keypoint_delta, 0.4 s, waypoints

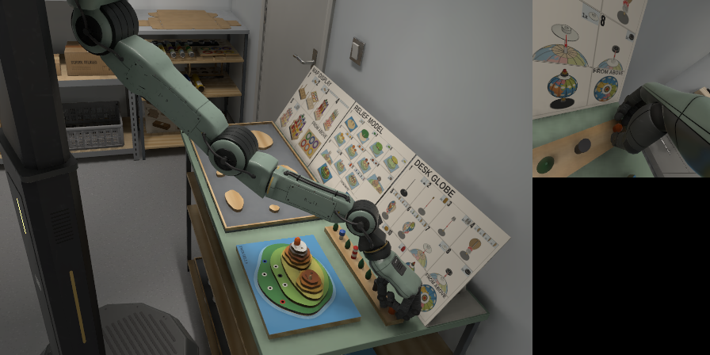R 392 867 806, 0 100 0, 84 0 -54, 24, tips 19 34 149, 31 78 150, 9 78 149, -14 48 80. Base. Camera 904, 5 54 84, 100 -8 0

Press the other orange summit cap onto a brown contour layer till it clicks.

R500500500510500494491500506t500506500i500494500m500494500r500500500 B500500500
